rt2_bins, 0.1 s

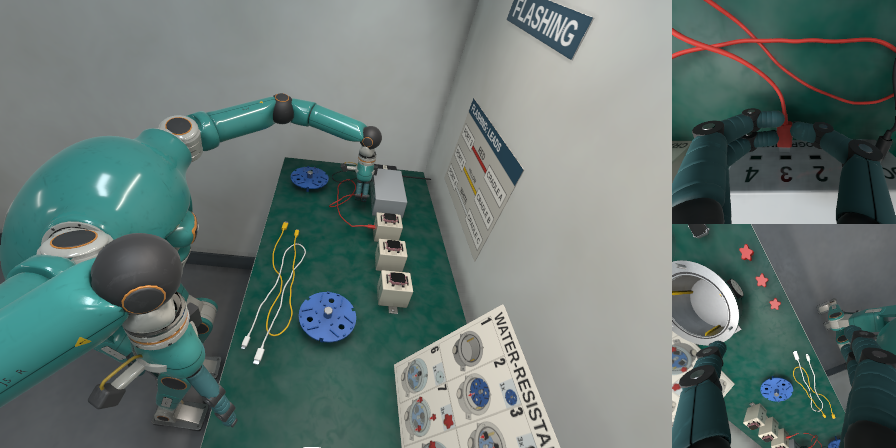R 338 -428 277, -1 0 -100, -90 43 0, 126, tips 0 -75 146, 12 74 147, -12 74 147. L 629 384 33, 1 1 -100, 6 100 1, 8, tips 0 15 129, 12 -8 129, -12 -12 130. Base. Camera 499 -629 769, 4 76 -65, 99 3 10

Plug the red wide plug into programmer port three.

0 128 128 128 128 128 128 0 128 128 128 128 128 128 128 128 128 128 128 128 128 128 128 255 128 128 128 128 128 128 128 128 128 128 128 128
